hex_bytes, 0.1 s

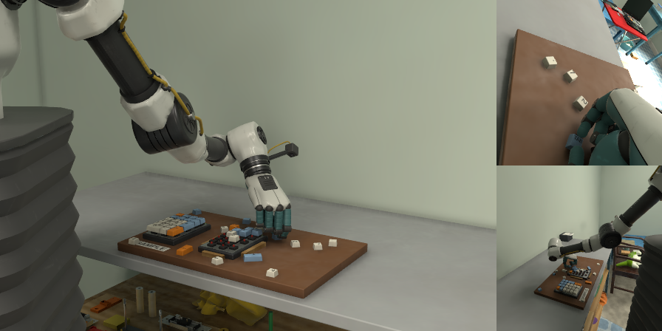R 56 463 1314, 0 100 0, 43 0 -90, 5, tips 18 31 106, 18 58 108, 6 43 73, -10 40 65, -22 39 59. Base. Camera 485, 0 22 97, 100 1 0

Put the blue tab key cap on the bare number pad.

7FC7FB7DC7FF7FD7D5F63800800800800800800800800800800800800800800800800800800
